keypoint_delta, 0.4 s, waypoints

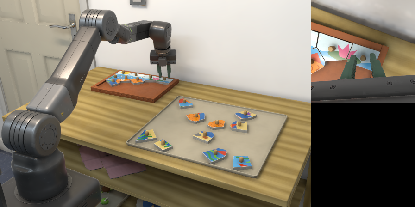R 7 635 1602, 3 97 25, 99 0 -11, 28. Base. Camera 683, -2 44 90, 100 5 0

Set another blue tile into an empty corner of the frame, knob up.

R494463457498502494498502494 B500500500
